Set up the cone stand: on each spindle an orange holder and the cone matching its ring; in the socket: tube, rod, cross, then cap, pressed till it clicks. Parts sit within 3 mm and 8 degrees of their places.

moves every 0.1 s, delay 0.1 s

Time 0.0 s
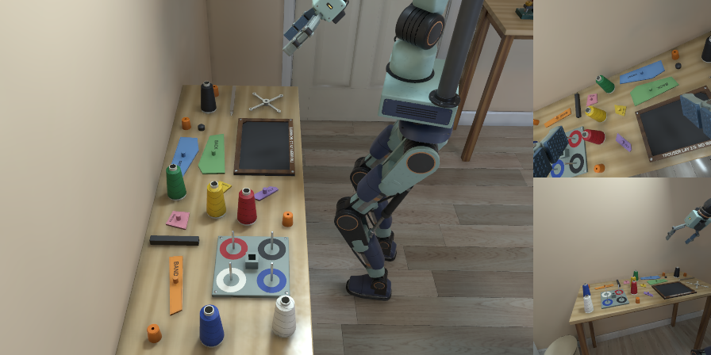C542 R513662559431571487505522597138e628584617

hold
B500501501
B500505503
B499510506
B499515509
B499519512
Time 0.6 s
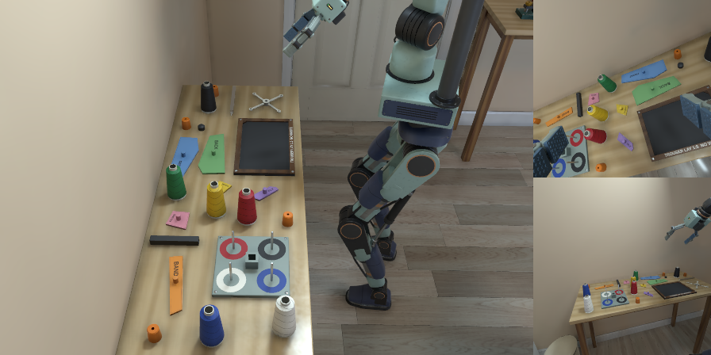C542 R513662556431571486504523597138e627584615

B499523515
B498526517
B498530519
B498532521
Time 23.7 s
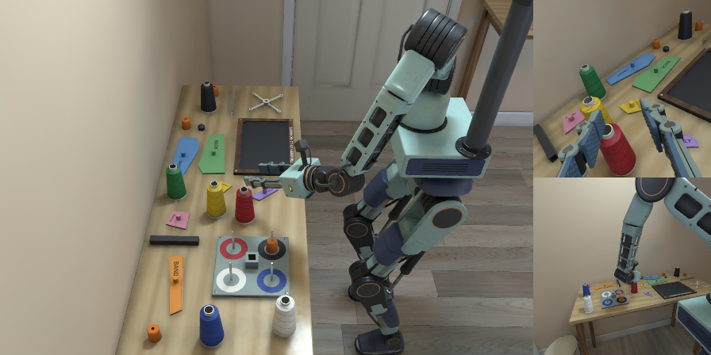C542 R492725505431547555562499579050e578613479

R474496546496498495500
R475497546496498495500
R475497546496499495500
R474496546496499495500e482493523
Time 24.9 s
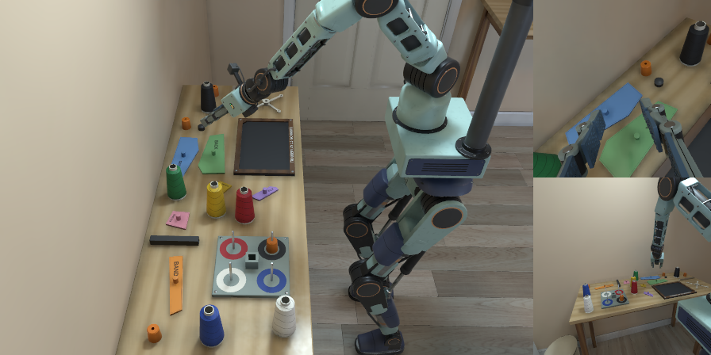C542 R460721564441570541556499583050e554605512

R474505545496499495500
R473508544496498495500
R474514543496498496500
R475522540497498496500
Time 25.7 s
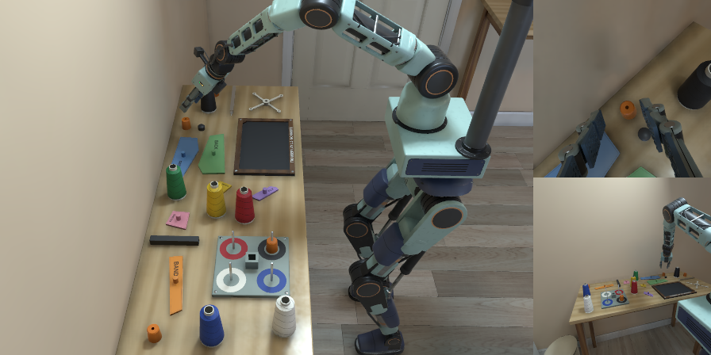C542 R440735598450581531552499585050e531625536

R496516501
R498506499
hold
hold
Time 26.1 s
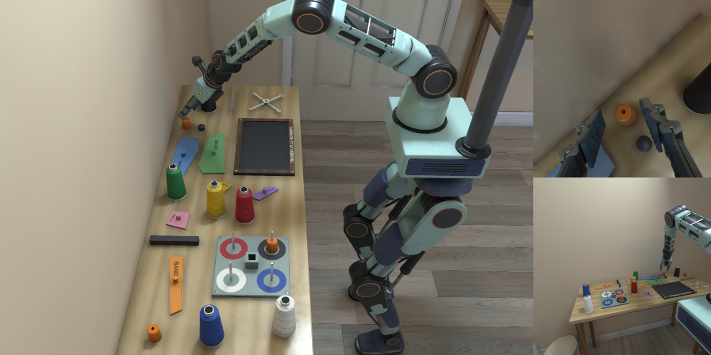C542 R438742601450581531552500585050e528630540

hold
R497510502
R495520504
R495523504
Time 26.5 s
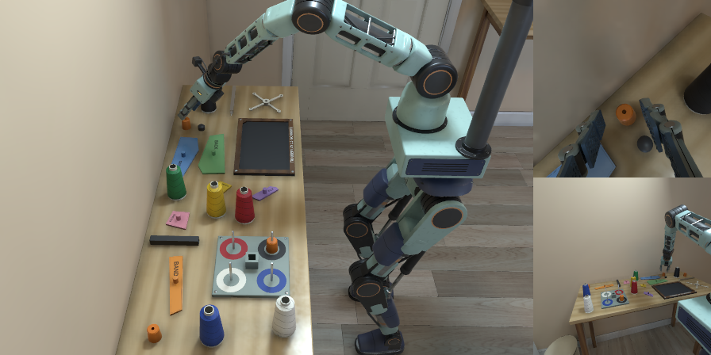C542 R437744601450581531552500585050e527631541

R495519503
R496515502
R497511502
R499508501
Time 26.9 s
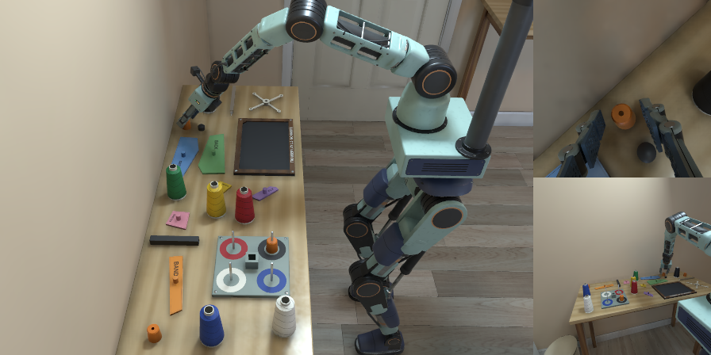C542 R435752602450581531552500585050e524637544

R498506500
R499504501
hold
hold
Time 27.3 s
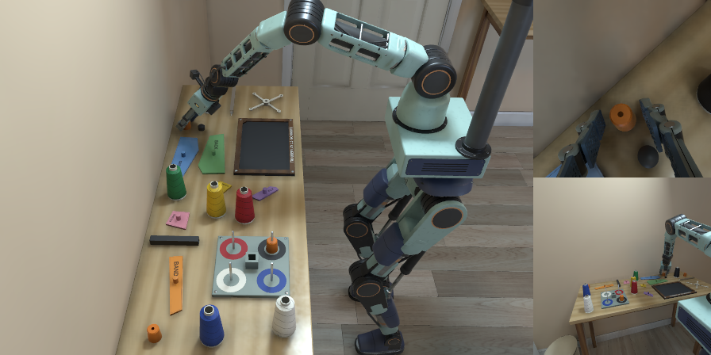C542 R434755603450581531552500585050e523639546

R500500500500500500460
R500500500500500500460
R500500500500500500460
R500500500500500500460
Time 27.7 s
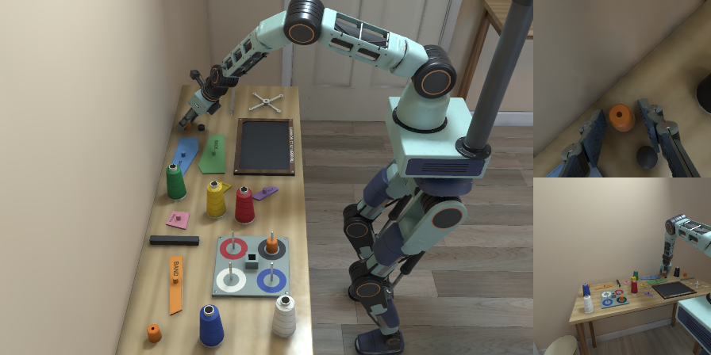C542 R434755603450581531552500585034e523639546

hold
hold
hold
hold
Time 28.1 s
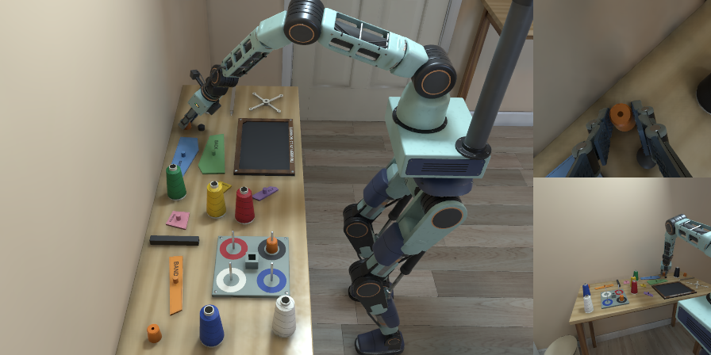C542 R434755603450581531552500585028e523639546

R500492499
R501483496e505488493
R505475484500499500500
R508474471500497500500
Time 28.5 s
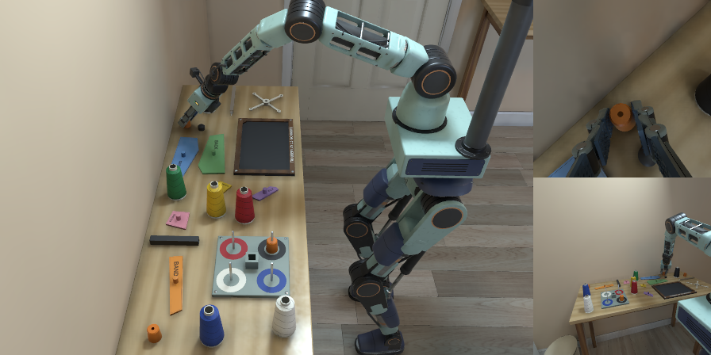C542 R435752602450581531552500585028e524637545

R511476459500494500500
R513481453500492499500
R514484449500490499500
R514487448500488499500
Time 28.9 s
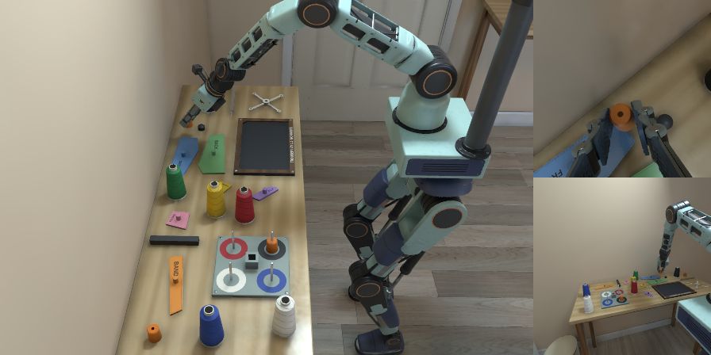C542 R440741583447580526543500590028e533620538

R515488449500488500500
R514488450499488500500
R514488448499487499500
R514489449500487499500
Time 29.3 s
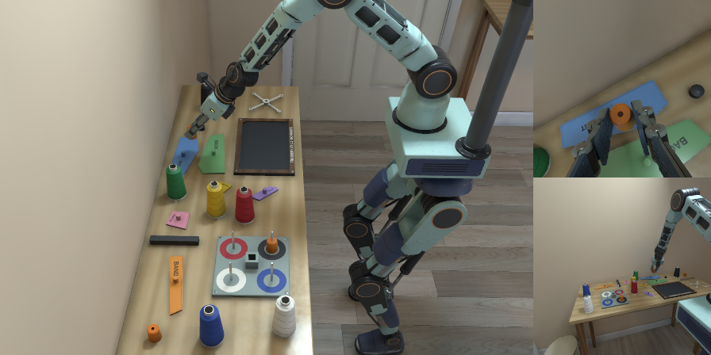C542 R445736563443580517528500596028e540612540

R514489448500488500500
R514488449499488500500
R514488449499487499500
R514488448500487499500
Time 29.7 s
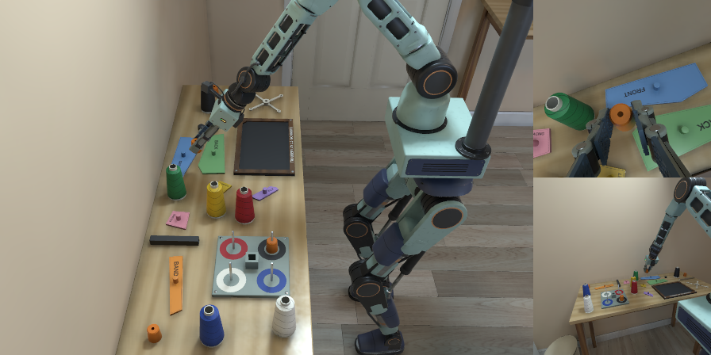C542 R452731540441581506510499600028e547605537

R515488448500488500500
R515488449500488500500
R514488450500488500500
R514488448499488500500
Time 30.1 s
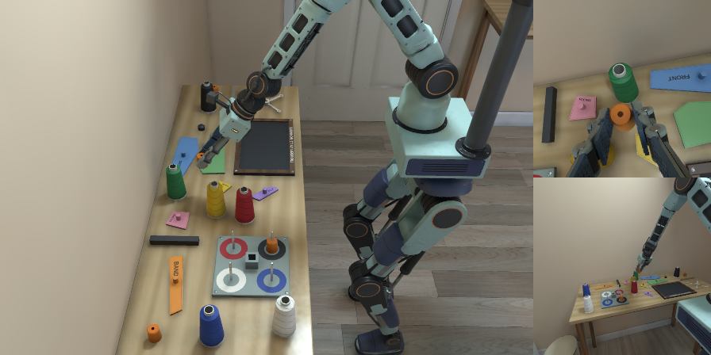C542 R459725515441581494489499599028e555600528

R515489448499488500500
R514488448500487500500
R514488448500487499500
R515488448500488499500
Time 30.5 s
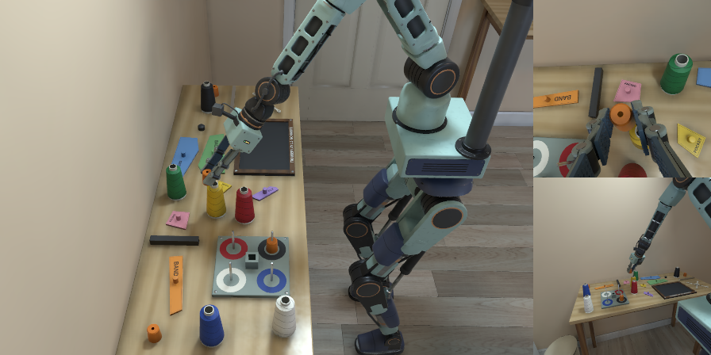C542 R464720495443581484473500596028e559598523

R515489448500488500500e512498482
R515491447500488501500e508499486
R514496447499488500500e504502486
R514501447499488500500
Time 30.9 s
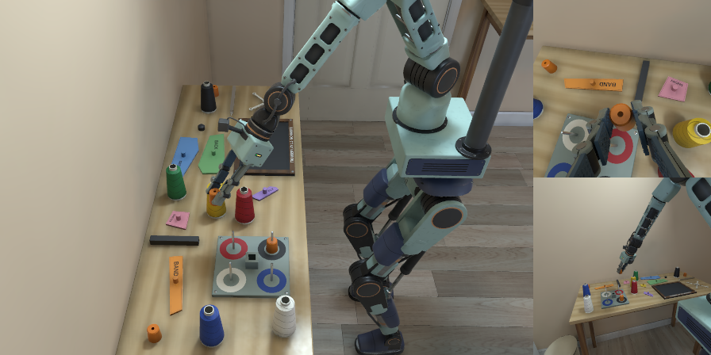C542 R471716472447581475456499590028e565597513

R515509449499488500500
R514517453500490500500
R511527463499493500500
R508535475499495500500
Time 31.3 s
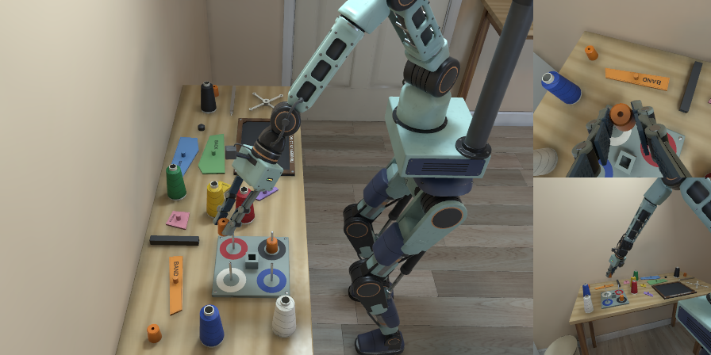C542 R477721448453581465440500580028e561603504

R503530488
R501522496
R500511500
hold
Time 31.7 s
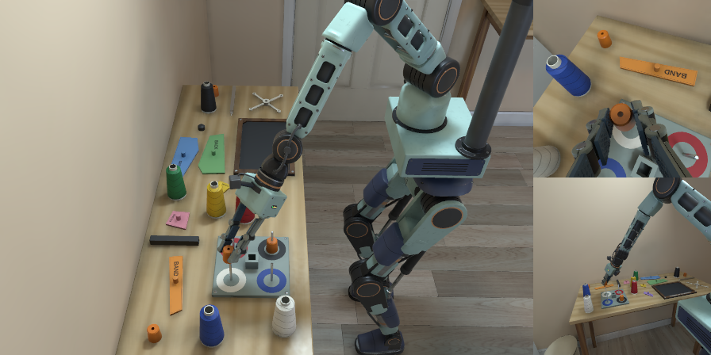C542 R479733443454581463438500578028e553609506

R500500501
hold
hold
R501502500
R502504500
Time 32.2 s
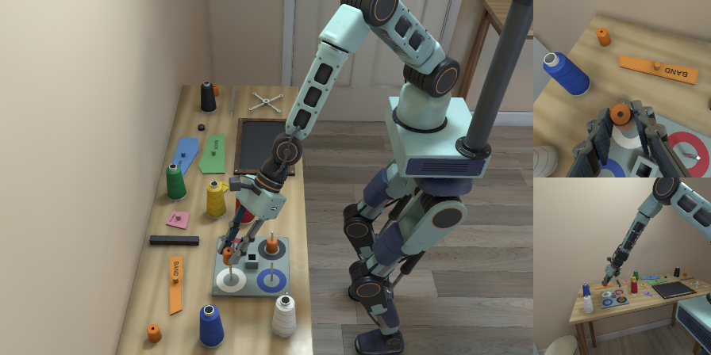C542 R479733443454581463438500578028e553609506

R501507500500500501500
R501510500
R501514500
R500517500
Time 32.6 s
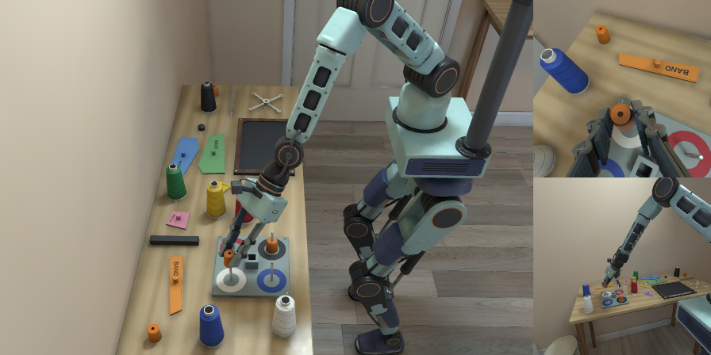C542 R479737443453580463438500578028e549612507

R500522499
R500526500
R500525499
R500522499
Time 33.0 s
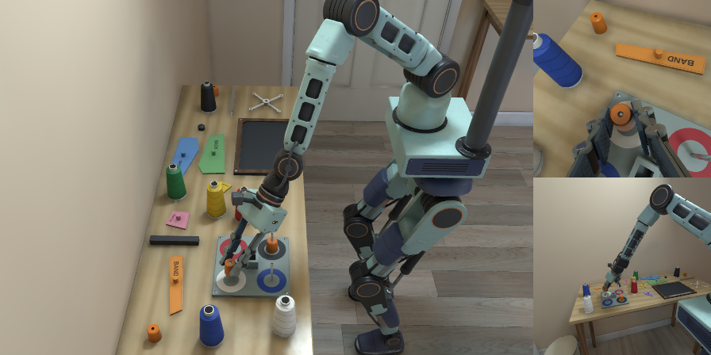C542 R479746443453581464438499578028e543618508

R501516500
R501510500
hold
hold
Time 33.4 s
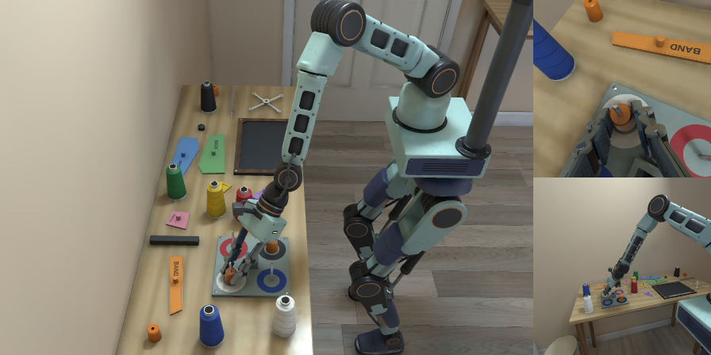C542 R479753443453580463438500578028e538623509

R500502500500500499516
hold
R500501499
R500499500
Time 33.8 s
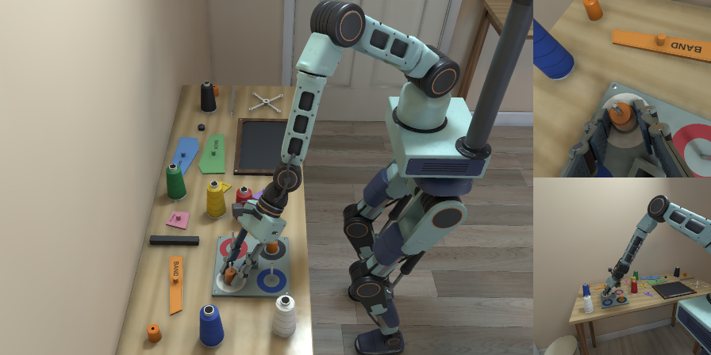C542 R479753443454581463438500578039e538624509

R500497501
R503489503
R506478505
R509465511
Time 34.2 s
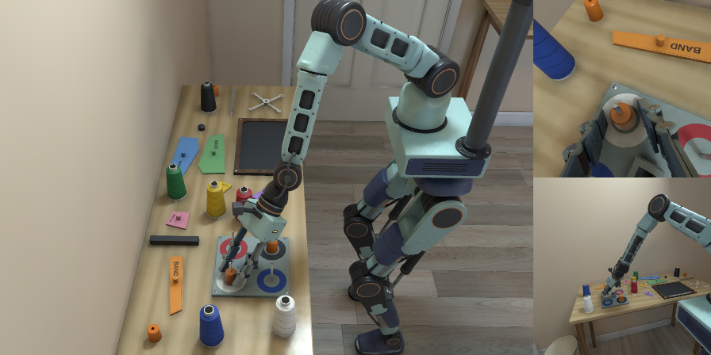C542 R480751443454581463438500578044e539622509

R509457517
R508458528500502499500
R506463537501504499506
R502468545501507498500
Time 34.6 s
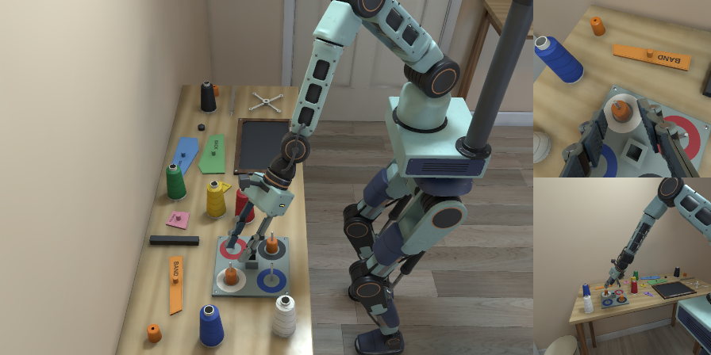C542 R484735451454581463439500579044e549607516

R500475549501508498500
R498482552501509497500
R496486554501510497500
R495489555501510498500
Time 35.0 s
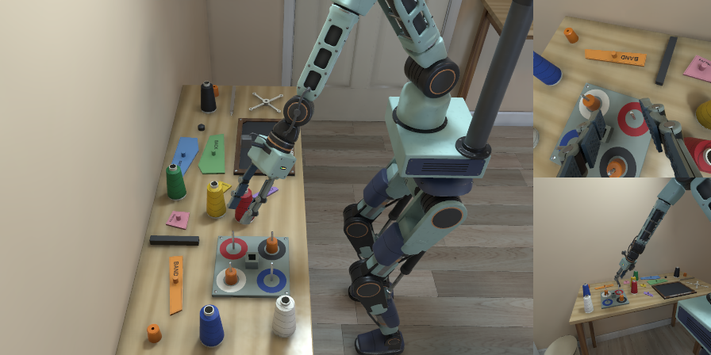C542 R484722474452583470449502586050e563594527

R494492556502510498500
R493495556502510498500
R494497554501510498500
R493499556501511499500
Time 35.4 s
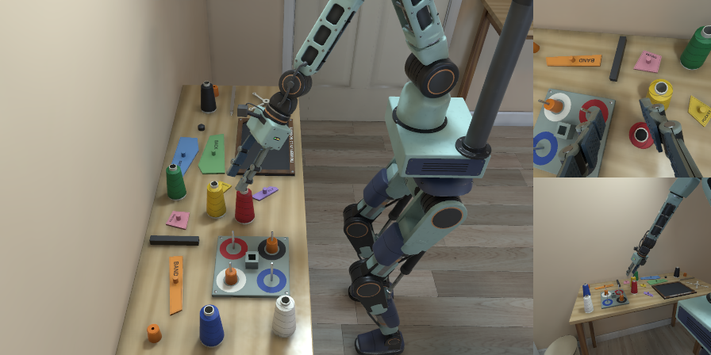C542 R482719498451584479463501593050e568591533

R492499556501510499500
R492500555501510499500
R492500554501510499500
R492501555501510499500
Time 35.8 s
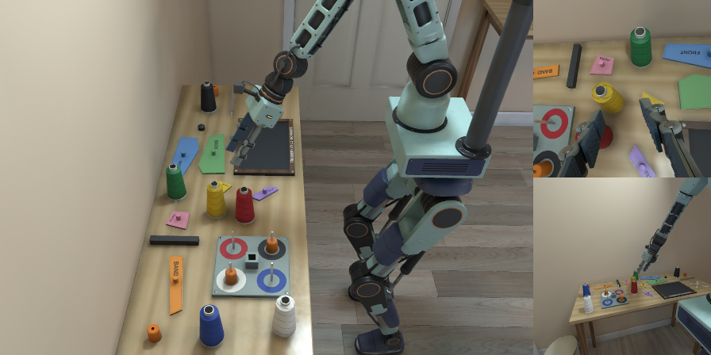C542 R479718519449585486476501597050e569590539

R492500555501510499500
R493500555501510500500e497502515
R493500555501510500500e496503517
R492500556501511500500e495504515
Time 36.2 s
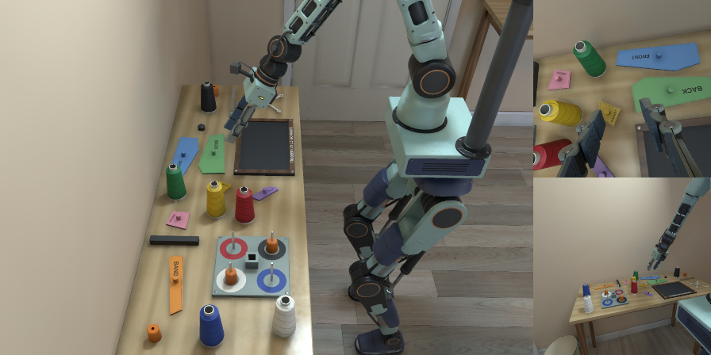C542 R476718543449586494490501600050e568591545

R492500554501510500500e494505512
R492500554501510501500
R493500555501510501500
R493500555501510501500
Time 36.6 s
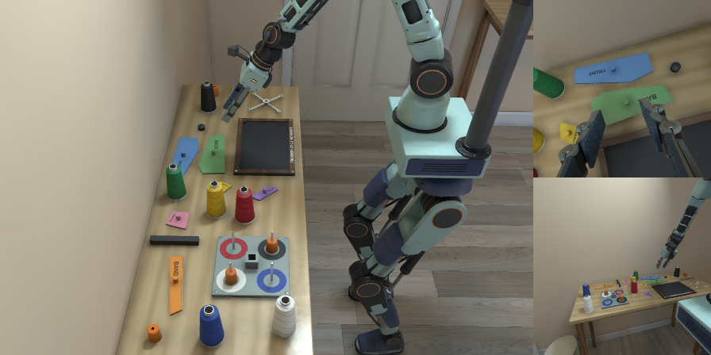C542 R473718568448586503506500600050e565593552

R492500554501510501500
R492500555501510501500
R492499555501510501500
R492499555501511502500
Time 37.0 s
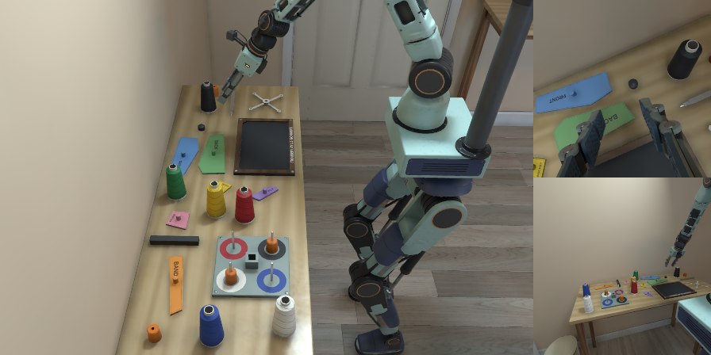C542 R469718595449585512522499598050e560597559

R492501555501511502500
R492503555501510502500
R491505554501510502500e487516521
R491509553501510503500e487519523
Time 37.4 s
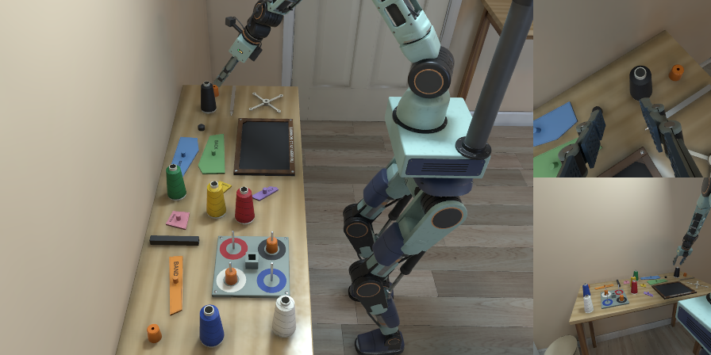C542 R466718616449584520535499594050e555602564

R491514552501509503500e485523523
R491521549501508502500e484527525
R490527545501507502500e484531527
R491534535501505502500
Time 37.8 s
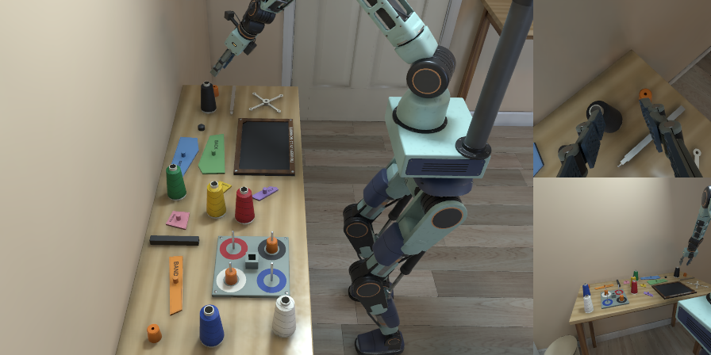C542 R462724639450582527548500588050e548612574

R492538525501503502500
R494531513
R496522505
R498511500
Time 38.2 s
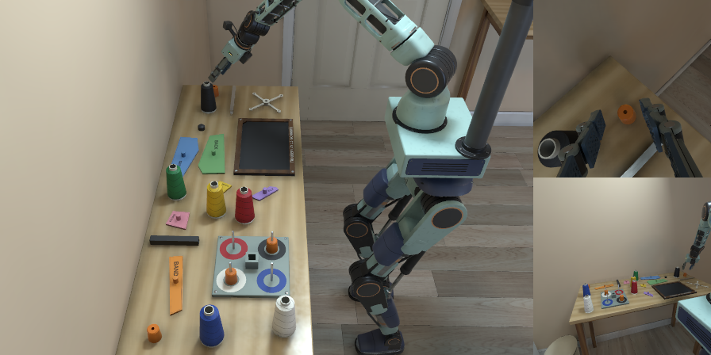C542 R459739651450581530552500585050e543625584

hold
hold
hold
R497511502
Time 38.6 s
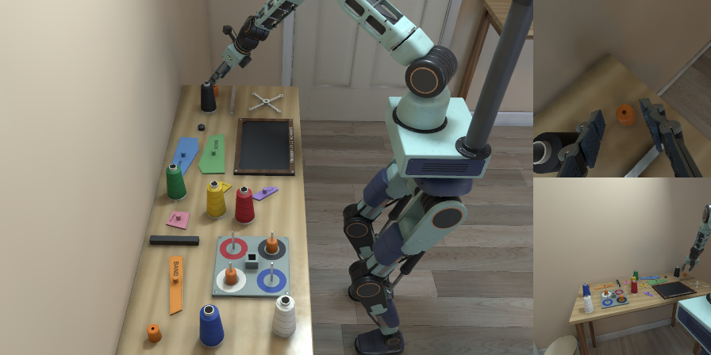C542 R459742651450581531552500585050e543627586

R495521504
R495525504
R495521503501500500500
R497516502
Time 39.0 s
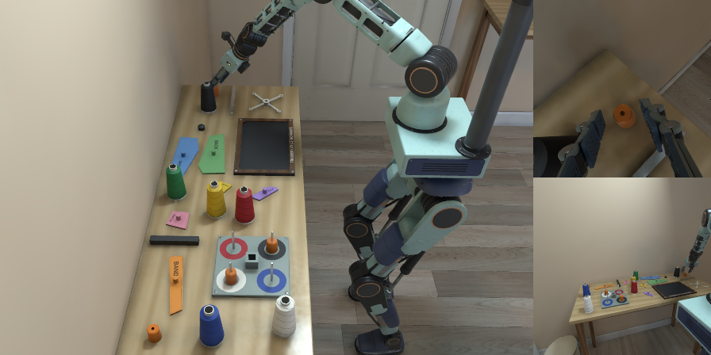C542 R457750652450581531552500585050e540635589

R497512501
R498508502500500500500
R499507501
R499504500
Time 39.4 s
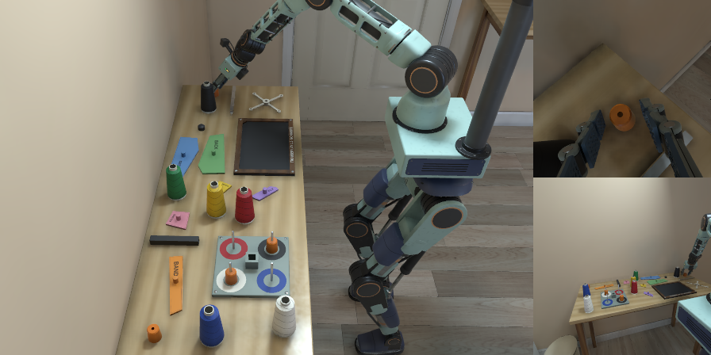C542 R456755653450581531552499586050e539639590

hold
hold
R500500500500500500460
R500500500500500500460
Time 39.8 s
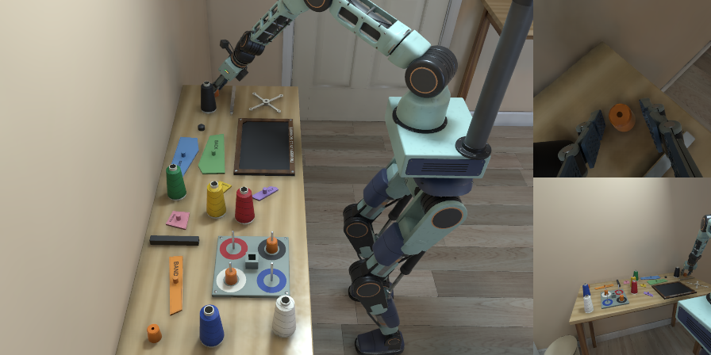C542 R455756653450581531552499586050e539639590

R500500500500500500460
R500500500500500500460
hold
hold
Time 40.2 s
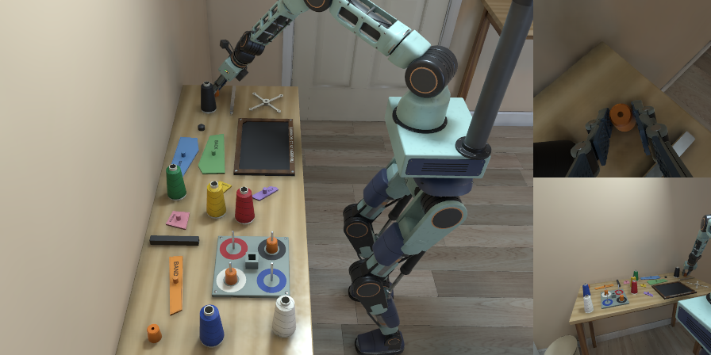C542 R455756653450581531552499586029e539639590

hold
hold
R500492500
R500481500
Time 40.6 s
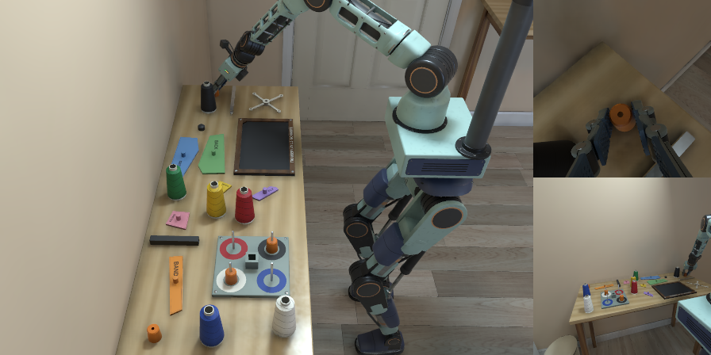C542 R455756653450581531552499586029e539639590

R500467499
R501458497
R504452490500499499500
R507453482500498499500e513462478
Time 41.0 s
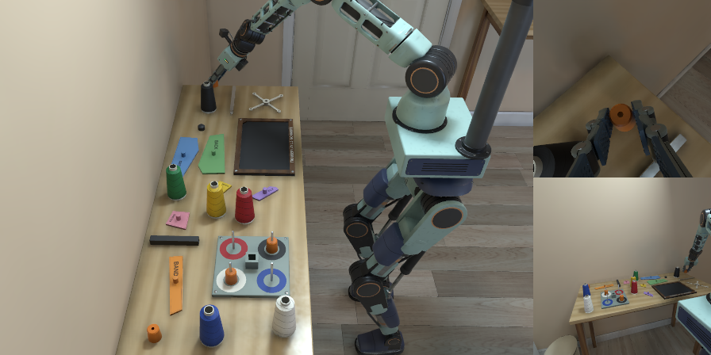C542 R456743653450581531552499586029e540630585

R511459471500497500500e519461479
R515465462500496500500e522461477
R517475455500496499500e523464478
R518483452499496499500e523469480
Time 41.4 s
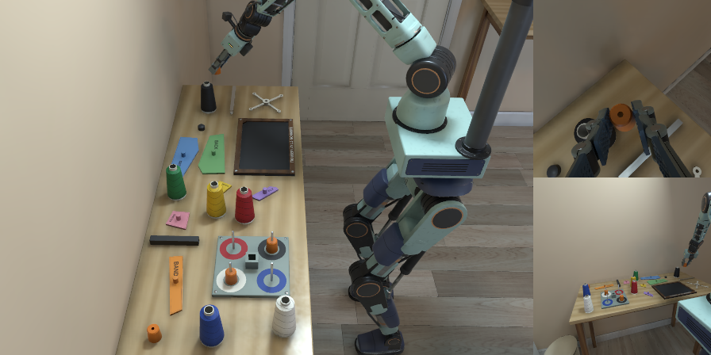C542 R460724641448580529548499588029e548613575

R519490450499495500500e524473483
R520494449500495500500e524476486
R520497449500495499500e523480489
R520500449499495499500
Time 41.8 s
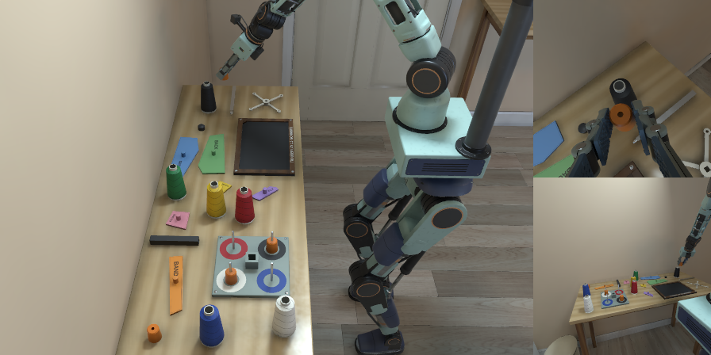C542 R468718619446580526542499591029e559601568

R519501447499495499500
R516501448499496500500
R514501447499496500500
R514501447500495499500
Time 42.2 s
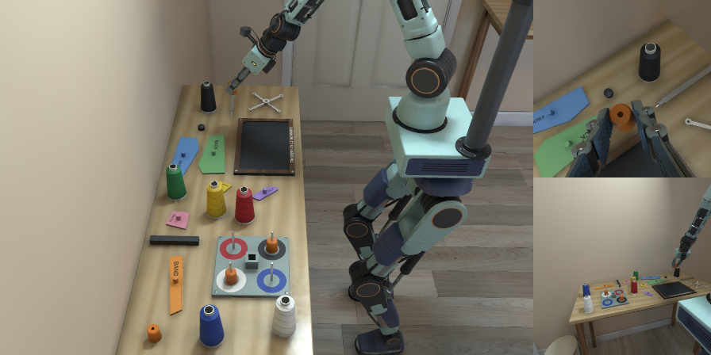C542 R477718593445581522536499593029e569593562

R512501447500495499500
R510501446499495500500
R509501446499495500500
R508500447500496500500
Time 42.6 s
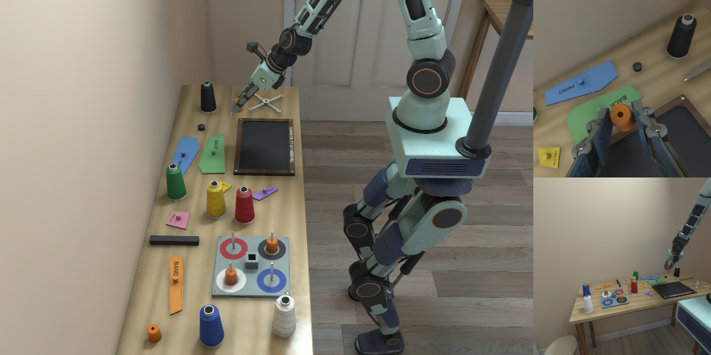C542 R481719573444581518530499596029e571591556

R506500445500495500500
R505501445500495499500
R504501445499495499500
R503500445499495500500
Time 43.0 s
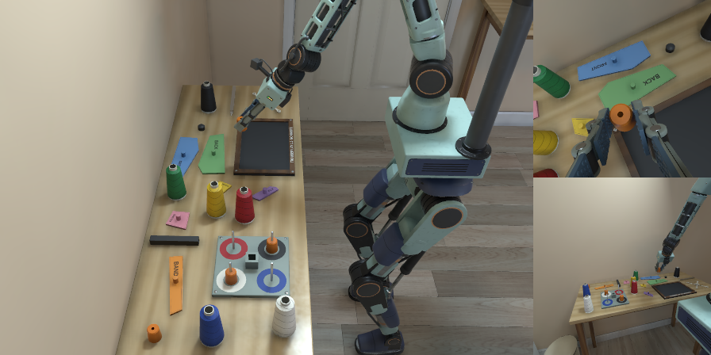C542 R484719549443581514523499597029e572589547

R501500446499496500500
R500500445500495500500e491504486
R499501444500495500500e489505487
R498501445499495500500
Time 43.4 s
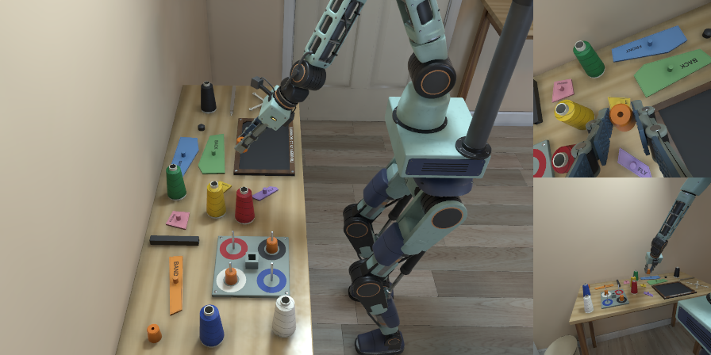C542 R485719522442581510515499599029e568591538

R497500445499495500500
R496500445500495500500
R495501445500495500500
R495502445499496500500
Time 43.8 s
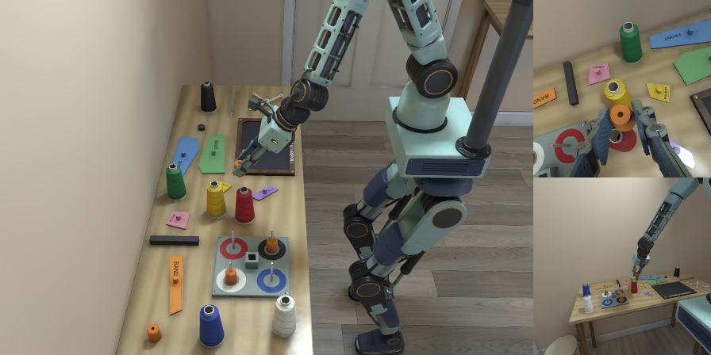C542 R483719501442581506509500600029e564593532

R495505447499496501500
R495510448499496501500
R495520454
R496526465
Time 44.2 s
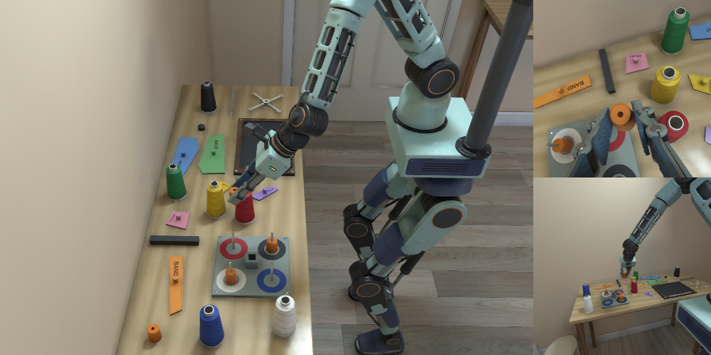C542 R481722477441581502504500600029e556600523

R498525480
R499520492500499500500
R500511499
R500503500
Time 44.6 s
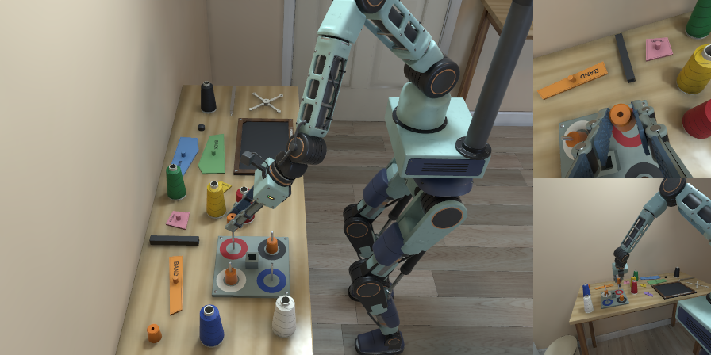C542 R480732467441581502503500600029e548609515

hold
hold
R500502500
R500505500e496504500
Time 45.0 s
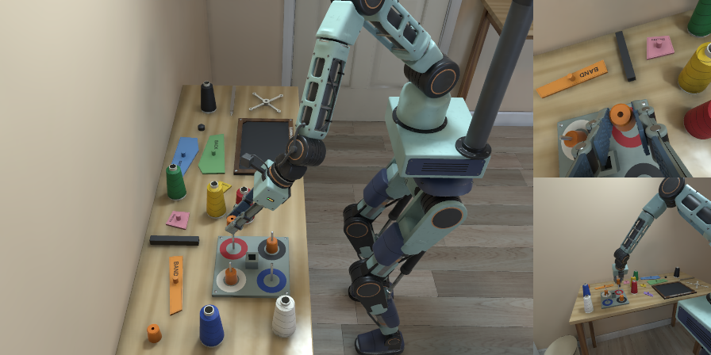C542 R480733467442581501502500600029e548609515

R500508500e494506499
R500510500e494507498
R500514500
R500518500
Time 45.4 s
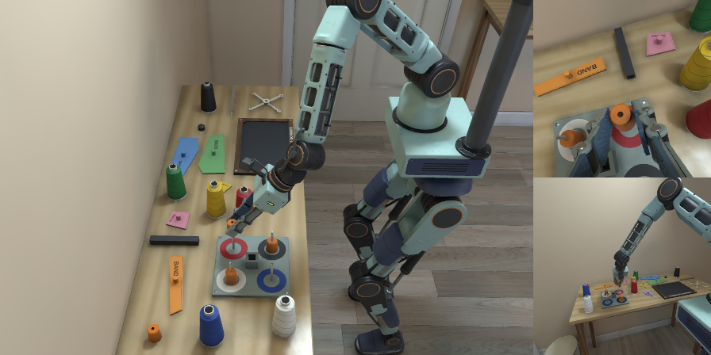C542 R480737467442581502503500600029e546611514

R500523500
R500526500
R500525500
R500521500
